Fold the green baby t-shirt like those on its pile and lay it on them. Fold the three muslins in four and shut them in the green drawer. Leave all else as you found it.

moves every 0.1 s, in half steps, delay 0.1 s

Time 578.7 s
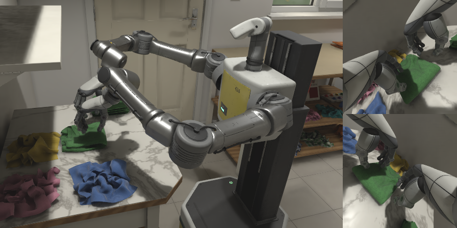C529 R432647510493600494419491442033t515526634i525575636m507575635r489576631e474603614 L440647482491600501600509502034t515474634i525424635m507424635r488424632e524614414

R541516496495502506500t500497500i500503500m500503500r500503500 L544514491500498507500t500502500r500498500
R541514496498502506500t500499500i500501500m500501500r500501500 L544514491498498506500t500502500i500498500m500498500
R536510495498502506500t500497500i500502500m500502500r500502500 L540512493499498504500t500502500r500498500
R532510494498502506500 L535512494499500504500
R522508497 L525508497500500503500
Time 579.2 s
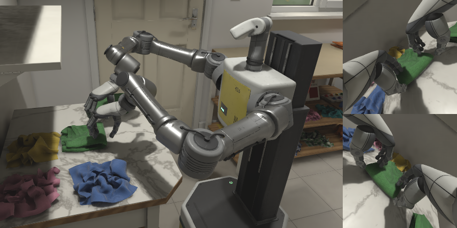C529 R442651509487599491418484444038t514524634i525578636m507578635r489579632e474603615 L451651480484599500599516503040t514477634i525421635m507421635r488421632e530616407

R516504499499500502500 L517504498
L507500500500500500500
hold
R503498500 L502498501
hold
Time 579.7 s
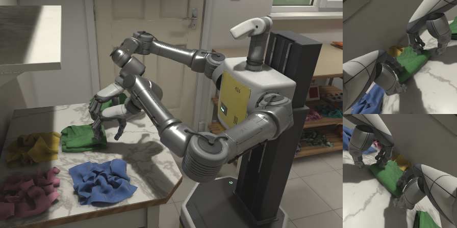C529 R445653509486598490418482445041t514522634i525579636m507579635r489580632e474604615 L454653480483598500598517503040t514477634i525421635m507421635r488420632e532616405

hold
R501500498 L502500501
R501504498501500498500 L502504501500498500500
R501510498 L502510504500498497500
R502514497502502497500 L502514504500498497500
R502518497502502497500 L501516506500498497500
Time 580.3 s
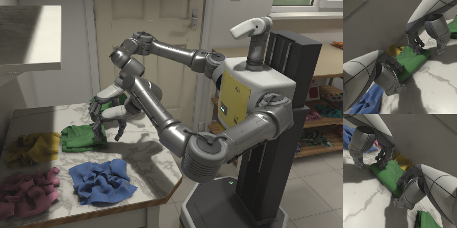C529 R445654508486599491418484445041t514522634i525579636m507579635r489580632e474604615 L454654480484599499599516504040t514477634i525421635m507421635r488420632e531617405

R504516495502502497500 L500516503500498497500
R504512498 L500512503
R503506500 L502506501
R503502500
hold
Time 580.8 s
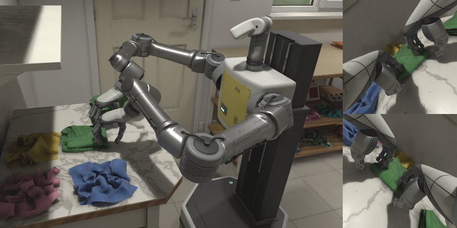C529 R445658508488599492417486446041t514522634i525579636m507579635r489580632e473606613 L454658481485599499599515505040t514477634i525421635m507421635r488420632e530618407

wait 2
L502500501
R501500498 L502502501
R501502498 L502502501501500498500
R500504500 L501502498
R502504501 L501502498
L502504501m500499500
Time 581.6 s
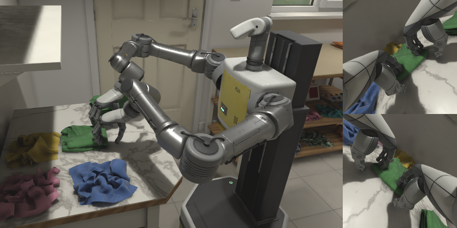C529 R445658508488599492417486446041t514522634i525579636m507579635r489580632e473606613 L454658481486599499599514505040t514477634i525421635m507421635r488420632e530619407

R503502500 Li500499500
Rm499501500 L502502501
R501502498
R501502498 Li500500501
hold
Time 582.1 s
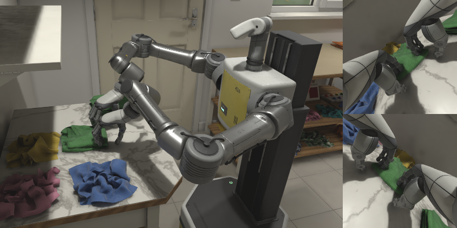C529 R445659508488599492417486446041t514522634i525579636m506579635r489580632e473607613 L454659481486599499599514505041t514478634i525420635m507420635r488420632e530619407

R502500501i500501500
R502500501 Lm500500501
hold
hold
Rm501500500
hold
Li500501499
Lm500500499
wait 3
